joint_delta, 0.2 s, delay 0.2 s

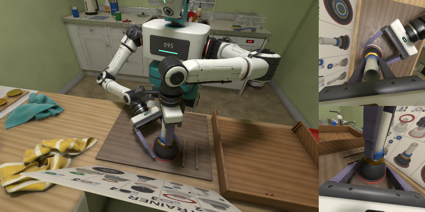R joints 47 19 -63 99 -136 38 8, 523 141 846, 44 80 -41, 87 -49 0, 112. L joints 103 28 -94 80 -79 94 -6, 524 145 923, 0 0 -100, -85 -52 0, 50. Torso joints 270. Base. Camera 847 240 1357, -70 -28 -66, -39 92 3

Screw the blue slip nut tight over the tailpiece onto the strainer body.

R501500499498501503500491 L488501517501487509060490 B500500500
